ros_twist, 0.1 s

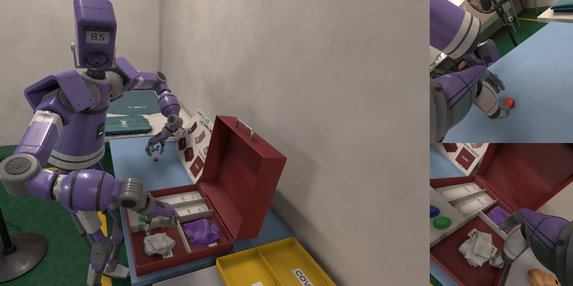R 461 -311 119, -1 0 -100, 68 74 -1, 70, tips 15 4 125, 23 89 126, 6 90 126, -10 40 66. L 181 295 50, 0 0 -100, 81 58 0, 44, tips 15 -17 124, 24 -76 125, 7 -77 125, -10 -40 66. Base. Camera 728 -969 806, -15 89 -44, 97 21 10

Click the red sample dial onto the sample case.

right_twist: {linear: {x: 0.000, y: 0.000, z: 0.000}, angular: {x: 0.00, y: 0.00, z: 0.00}}
right_gripper: {position: 0.070}
right_thumb: {thumb_x: 0.000, thumb_y: 0.000, thumb_z: 0.000}
right_index: {index_x: 0.000, index_y: 0.000, index_z: 0.000}
right_middle: {middle_x: 0.000, middle_y: 0.000, middle_z: 0.000}
right_ring: {ring_x: 0.000, ring_y: 0.000, ring_z: 0.000}
left_twist: {linear: {x: 0.002, y: 0.001, z: -0.090}, angular: {x: 0.00, y: 0.00, z: 0.00}}
left_gripper: {position: 0.035}
left_thumb: {thumb_x: 0.000, thumb_y: -0.011, thumb_z: 0.000}
left_index: {index_x: 0.000, index_y: 0.013, index_z: 0.000}
left_middle: {middle_x: 0.000, middle_y: 0.009, middle_z: 0.000}
left_ring: {ring_x: 0.000, ring_y: 0.000, ring_z: 0.000}
cmd_vel: {linear: {x: 0.000, y: 0.000}, angular: {z: 0.00}}
